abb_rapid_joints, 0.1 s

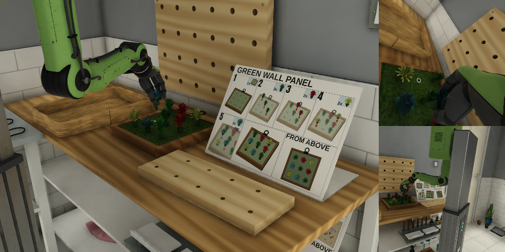R joints -1 -4 97 -50 -28, 507 -141 155, 20 -22 -95, 93 36 11, 24, tips 15 24 124, 22 64 125, 4 63 125, -13 61 122. Torso joints 890. Base. Camera -603 -776 549, 84 39 -36, 41 -91 -4
MoveAbsJ [-1.5,-3.5,97.4,-49.9,-27.5], vmax, fine, tool0;
g_MoveTo 24.5;
Set_thumb [15.5,24.0,123.6];
Set_index [21.6,64.4,124.8];
Set_middle [4.3,62.7,124.8];
Set_ring [-12.9,60.6,121.8];
Set_torso [890.3];
Set_base [0.0,0.0,0.0];

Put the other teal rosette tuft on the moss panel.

MoveAbsJ [6.0,-6.8,88.6,-49.4,-32.1], vmax, fine, tool0;
g_MoveTo 9.8;
Set_thumb [16.5,38.7,120.7];
Set_index [20.9,54.9,122.3];
Set_middle [4.3,58.1,123.5];
Set_ring [-12.6,59.2,121.4];
